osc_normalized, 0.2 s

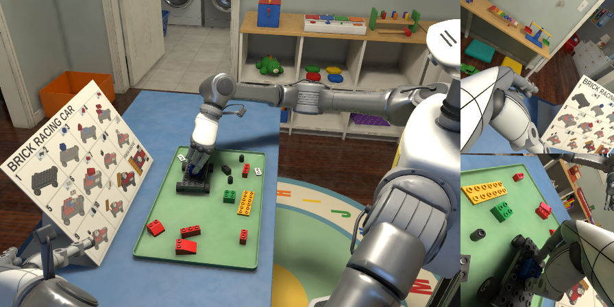R 624 79 819, 31 17 -94, -48 88 0, 14, tips 15 29 134, 16 71 135, 7 48 68, -11 47 60. L 537 579 995, 47 -79 -40, -77 -59 26, 104, tips 9 10 133, 25 -112 135, 6 -113 135, -11 -113 131. Camera 88 778 1459, 43 -71 -56, -85 -53 2

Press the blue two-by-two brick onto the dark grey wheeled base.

[0.001, 0.001, -0.017, 0.000, 0.000, 0.000, 1.00, 0.000, 0.000, 0.000, 0.000, 0.000, 0.000, 0.000, 0.000, 0.000, 0.000, 0.000, 0.000, 0.000, 0.000, 0.000, 0.000, 0.000, 0.000, -1.00, 0.000, 0.000, 0.000, 0.000, 0.000, 0.000, 0.000, 0.000, 0.000, 0.000, 0.000, 0.000]
